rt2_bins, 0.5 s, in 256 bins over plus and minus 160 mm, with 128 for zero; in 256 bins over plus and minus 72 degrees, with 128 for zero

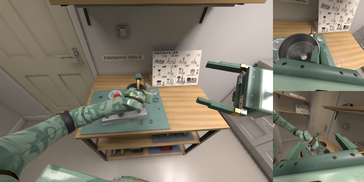R 377 -134 445, 30 95 -7, 89 -25 39, 110. L 518 48 223, 81 -12 -58, -14 -99 0, 6. Base. Camera 129 16 626, 69 14 -71, 20 -98 0

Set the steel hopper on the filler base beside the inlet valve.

0 128 128 128 128 128 128 0 110 110 126 128 128 128 254 128 128 128
